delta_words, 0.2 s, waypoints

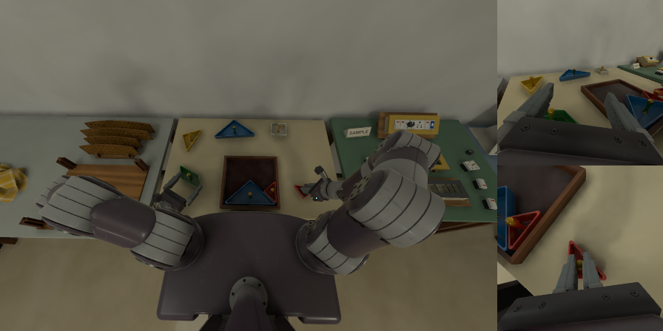R 259 789 312, -37 85 38, 72 1 69, 15. L -246 711 313, 50 7 86, 86 10 -51, 94. Base. Camera 837, 0 88 48, 100 0 0

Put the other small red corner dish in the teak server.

R left 2 up 17 away 1 tipaway 0 close 15 L right 0 tipaway 0 B500500500
